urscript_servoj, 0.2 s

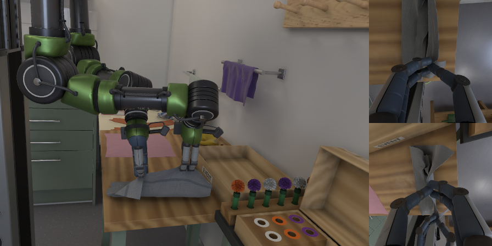R joints 14 -8 101 49 -100 87, 410 -197 113, 1 15 -99, -8 -99 -15, 0, tips 0 -6 142, 12 4 144, -12 5 145. L joints -61 0 91 20 -55 136, 288 -189 91, 14 -2 -99, -10 -99 0, 0, tips 0 4 142, 12 -6 145, -12 -6 145. Torso joints 754. Camera 199 -919 455, 25 93 -28, 97 -23 10
servoj([0.2404, -0.1344, 1.7679, 0.8520, -1.7375, 1.5109]) # right
rq_move(255) # right
set_thumb([0.000, -0.006, 0.142]) # right
set_index([0.012, 0.004, 0.144]) # right
set_middle([-0.012, 0.005, 0.145]) # right
servoj([-1.0714, 0.0020, 1.5947, 0.3447, -0.9594, 2.3816]) # left
rq_move(255) # left
set_thumb([0.000, 0.004, 0.142]) # left
set_index([0.012, -0.006, 0.145]) # left
set_middle([-0.012, -0.006, 0.145]) # left
set_torso([0.754])

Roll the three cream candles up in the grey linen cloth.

servoj([0.2044, -0.1381, 1.7886, 0.8282, -1.7211, 1.5440]) # right
set_thumb([0.000, 0.004, 0.138]) # right
set_index([0.012, -0.003, 0.141]) # right
set_middle([-0.012, -0.003, 0.141]) # right
servoj([-1.0578, -0.0157, 1.6307, 0.3511, -0.9853, 2.3770]) # left
set_thumb([0.000, -0.005, 0.138]) # left
set_index([0.012, 0.003, 0.141]) # left
set_middle([-0.012, 0.002, 0.141]) # left
